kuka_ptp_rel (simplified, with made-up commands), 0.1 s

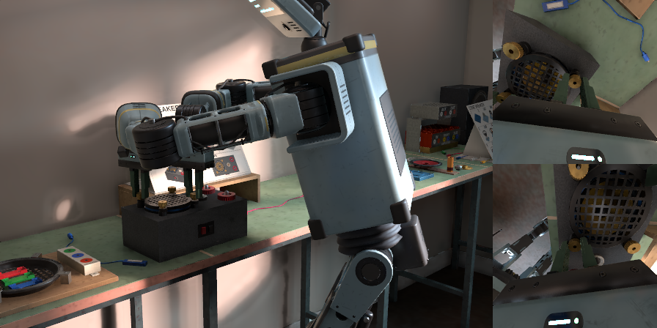R joints 103 -4 -95 90 -93 85 -162, 371 108 154, -2 1 -100, 97 -24 -2, 22. L joints 93 31 -79 91 -103 94 136, 514 148 153, 0 0 -100, 98 -22 0, 22. Torso joints 474. Base. Camera -241 1533 576, 30 -93 -22, -95 -31 0

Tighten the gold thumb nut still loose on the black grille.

R: PTP_REL {A1 -0.04, A2 -0.27, A3 0.02, A4 -0.06, A5 -0.19, A6 0.42, A7 9.98}
R: GRIP(0.0)
L: PTP_REL {A1 0.32, A2 0.13, A3 -0.48, A4 0.10, A5 0.27, A6 -0.40, A7 -9.54}
L: GRIP(0.0)
